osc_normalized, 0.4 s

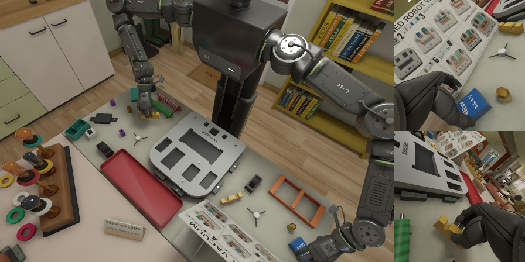R 335 -210 72, 0 0 -100, 74 67 0, 11, tips 13 27 104, 20 50 105, 5 51 105, -8 33 51, -18 33 46. L 390 599 63, 0 0 -100, -92 40 0, 64, tips 13 -1 104, 20 -77 106, 5 -77 105, -8 -34 55, -18 -33 50. Base. Camera 687 332 813, -46 -34 -82, -64 77 4

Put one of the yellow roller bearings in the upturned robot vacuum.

[-0.081, 0.513, 0.173, 0.007, 0.008, 0.540, 1.00, 0.000, 0.000, 0.000, 0.000, 0.000, 0.000, 0.000, 0.000, 0.000, 0.001, 0.002, -0.008, -0.002, 0.007, -0.010, 0.001, 0.000, 0.000, 0.000, 0.000, 0.000, -0.59, 0.000, 0.000, 0.000, 0.000, 0.000, 0.000, 0.000, 0.000, 0.000, 0.000, 0.000, 0.000, 0.000, 0.000, 0.000, 0.000, 0.000, 0.000]
